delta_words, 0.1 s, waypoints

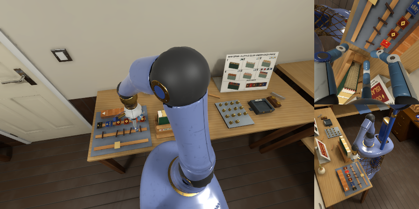R -118 612 335, 2 100 0, -17 1 99, 47, tips 0 -56 147, 17 10 147, -17 10 147. Base. Head -10 54. Camera 1596, 0 81 59, 100 0 0

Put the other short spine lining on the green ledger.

R left 39 down 33 near 17 tipleft 1 close 1t500501500i500500500m500500500 B500500500 E504499
